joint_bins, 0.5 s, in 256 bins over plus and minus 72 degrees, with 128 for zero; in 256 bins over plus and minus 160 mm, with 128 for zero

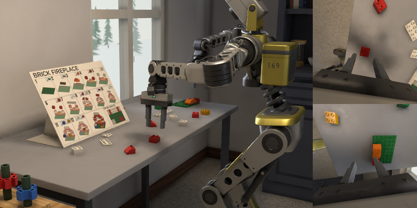R joints 103 53 -107 124 -87 80 -24, 361 -189 107, 0 1 -100, 100 6 0, 50. L joints 116 103 -123 127 -105 90 115, 278 432 66, 0 11 -99, 100 -1 0, 50. Torso joints 309. Base. Camera -439 1731 479, 47 -86 -22, -88 -48 0

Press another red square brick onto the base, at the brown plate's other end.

138 101 142 144 144 131 121 117 125 128 126 126 125 124 127 115 127 128 128 128
